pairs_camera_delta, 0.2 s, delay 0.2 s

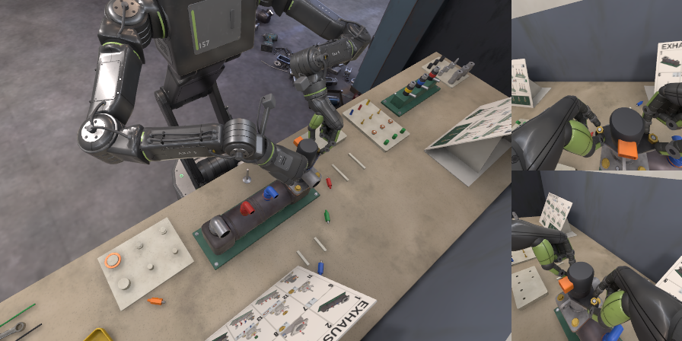R 93 -13 730, 12 13 98, 91 38 -16, 7, tips 15 32 124, 16 63 125, 7 44 65, -10 41 58, -21 41 52. L 171 -64 767, -23 81 54, -91 -38 17, 4, tips 14 -35 123, 16 -63 125, 6 -45 65, -10 -41 58, -21 -41 52. Base. Camera 821, 6 -53 -85

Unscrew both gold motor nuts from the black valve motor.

R: position x=-1 y=+1 z=+0 rotation rx=-0.8 ry=+5.1 rz=+9.0 grip=+3 thumb thumb_x=+0 thumb_y=-2 thumb_z=+0 index index_x=+0 index_y=+1 index_z=+0 middle middle_x=+0 middle_y=-1 middle_z=+7 ring ring_x=+0 ring_y=+0 ring_z=+5 little little_x=+0 little_y=-1 little_z=+5 | L: position x=+0 y=+2 z=+0 rotation rx=+0.0 ry=+5.7 rz=+8.9 grip=-1 thumb thumb_x=+0 thumb_y=-1 thumb_z=-1 index index_x=+0 index_y=+2 index_z=+0 middle middle_x=+0 middle_y=+1 middle_z=+1 ring ring_x=+0 ring_y=+0 ring_z=+0 little little_x=+0 little_y=+0 little_z=+0 | base forward=+0 left=+0 turn_left=+0.0
